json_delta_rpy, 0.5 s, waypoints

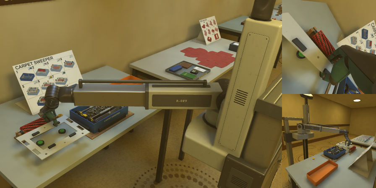R 745 436 81, -13 -26 -96, 99 3 -14, 39, tips 15 20 122, 21 74 123, 4 74 123, -12 67 119, -28 68 107. Base. Camera -285 1101 912, 52 -71 -48, -78 -62 8

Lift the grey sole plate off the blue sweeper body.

{"arm": {"position": {"x": 0.0, "y": 2.2, "z": -63.9}, "rotation": {"roll": 0.5, "pitch": 0.1, "yaw": 0.0}, "grip": 0.26, "thumb": {"thumb_x": -1.0, "thumb_y": 19.0, "thumb_z": -5.0}, "index": {"index_x": -1.0, "index_y": -13.0, "index_z": -2.0}, "middle": {"middle_x": 0.4, "middle_y": -10.0, "middle_z": -2.6}, "ring": {"ring_x": 0.1, "ring_y": 0.3, "ring_z": 0.2}, "little": {"little_x": 0.1, "little_y": -0.1, "little_z": 0.0}}, "base": {"forward": 0.0, "left": -0.2, "turn_left": 0.0}}
